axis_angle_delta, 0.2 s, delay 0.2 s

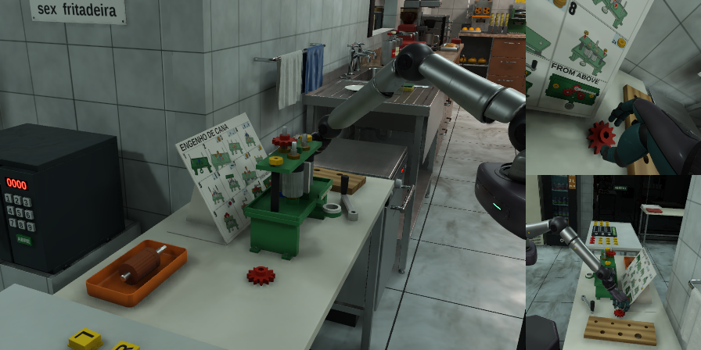R 559 -514 785, 0 0 -100, 69 -72 0, 43, tips 15 18 125, 24 76 125, 6 75 126, -10 41 66, -21 40 59. Base. Camera 612 1075 1380, 4 -94 -34, -100 -5 1

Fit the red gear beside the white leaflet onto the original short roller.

position: 0.0 0.0 -1.5; gripper: 3.1; thumb: 0.0 0.5 0.0; index: 0.0 -0.6 0.0; middle: 0.0 -0.7 0.0; ring: 0.0 0.0 0.0; little: 0.0 0.0 0.0
